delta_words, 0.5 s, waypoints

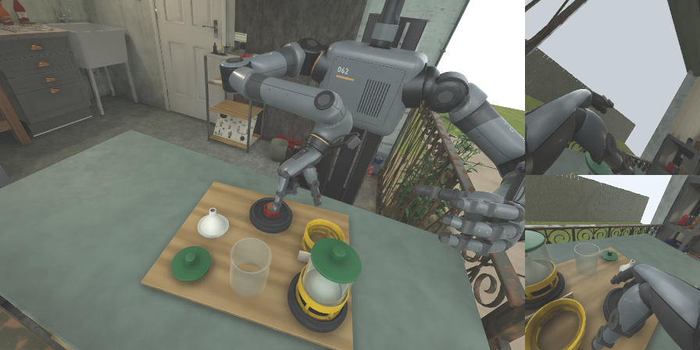R 120 394 425, 12 92 -37, -98 4 -20, 66, tips 16 -10 123, 29 103 125, 6 44 75, -13 40 66. L 282 214 259, -95 1 31, 29 39 87, 96, tips 17 13 122, 29 -106 124, 6 -107 125, -18 -107 121. Camera 1286, 6 60 80, 100 -9 0

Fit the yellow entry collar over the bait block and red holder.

R right 61 down 5 near 42 tipaway 1 ccw 8 tipleft 1 open 1t500500500i499500500m500500500r500500500 L right 0
